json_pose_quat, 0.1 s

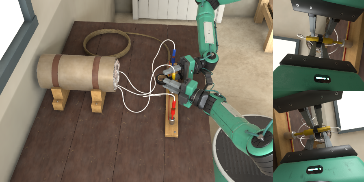R 589 89 103, 87 50 -1, 1 0 100, 34. L 587 129 102, 87 -49 1, 1 0 -100, 16. Base. Camera 628 1022 968, 6 -70 -72, -100 -8 -1
{"right": {"position": [0.589, 0.089, 0.103], "rotation": [0.351, 0.357, 0.615, 0.609], "gripper": 0.034}, "left": {"position": [0.587, 0.129, 0.102], "rotation": [0.361, -0.351, 0.610, -0.612], "gripper": 0.016}, "base": [0.000, 0.000, 0.000]}

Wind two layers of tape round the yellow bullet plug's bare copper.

{"right": {"position": [0.589, 0.089, 0.102], "gripper": 0.000}, "left": {"position": [0.588, 0.129, 0.102], "gripper": 0.000}}
